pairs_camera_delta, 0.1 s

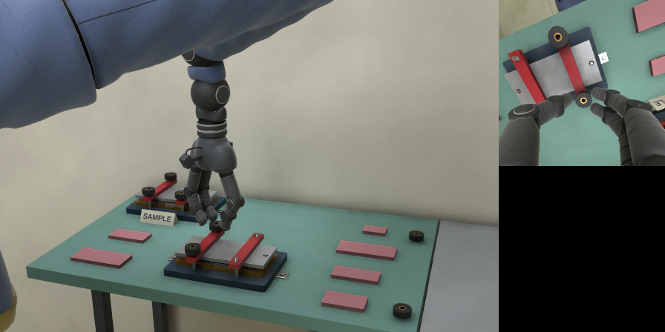R -70 106 1267, 2 95 31, -71 -20 67, 32, tips 0 -28 176, 15 26 178, -15 27 178. Base. Camera 1376, -2 -95 -31

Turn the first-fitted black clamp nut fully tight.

position x=-5 y=-8 z=-14 rotation rx=-0.4 ry=-16.7 rz=-5.4 thumb thumb_x=+0 thumb_y=+1 thumb_z=+0 index index_x=+0 index_y=+0 index_z=+0 middle middle_x=+0 middle_y=+0 middle_z=+0 | base forward=+0 left=+0 turn_left=+0.0
